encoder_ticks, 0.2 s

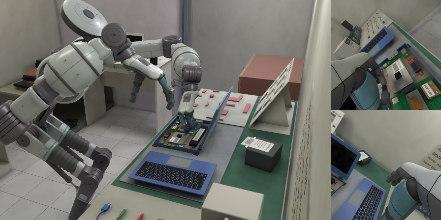R joints 137 92 -64 118 -97 94 -143, 560 -536 311, 1 0 -100, 97 -25 1, 119, tips 21 -14 152, 30 130 154, 6 130 155. L joints 131 14 -95 93 101 -50 -31, 690 -243 54, 20 -1 -98, 22 98 3, 8, tips 24 -36 134, 27 -74 136, 9 -55 79. Torso joints 281. Base. Camera 718 -1581 754, -9 91 -41, 100 10 -1
3607,3095,1322,3392,947,3116,425,119,21,-14,152,30,130,154,6,130,155,3539,2208,971,3107,3201,1479,1700,8,24,-36,134,27,-74,136,9,-55,79,281,0,0,2048

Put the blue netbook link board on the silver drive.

3607,3094,1322,3393,946,3116,426,119,21,-14,152,30,130,154,6,130,155,3538,2166,962,3097,3176,1498,1740,0,25,-45,131,28,-67,132,9,-55,79,281,0,0,2048
